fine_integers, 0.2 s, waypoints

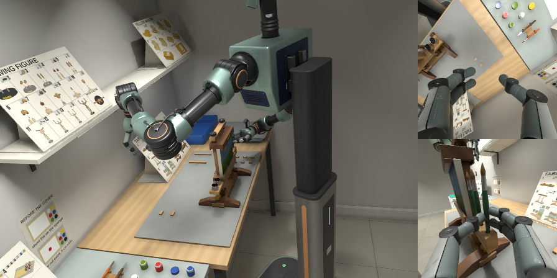R 415 -134 186, 11 99 0, 99 -11 -3, 4, tips 0 -12 145, 12 9 146, -12 10 146. L 409 434 417, 0 0 -100, 35 94 1, 41, tips 0 29 145, 12 -29 147, -12 -28 146. Base. Camera -661 1116 992, 64 -64 -42, -74 -65 -15
41485,-13444,18568,-13039,-11318,-12704,392,0,-1156,14472,1152,937,14648,-1151,955,14573,40906,43440,41659,5524,30907,78,4054,0,2925,14549,1151,-2868,14699,-1152,-2810,14620,0,0,0

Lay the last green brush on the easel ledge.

41777,-13313,18386,-13043,-11322,-12703,0,0,956,13369,1151,-875,13795,-1151,-713,13707,40935,43438,41651,5526,30918,89,4125,0,2938,14541,1151,-2899,14668,-1151,-2820,14613,4,4,-1
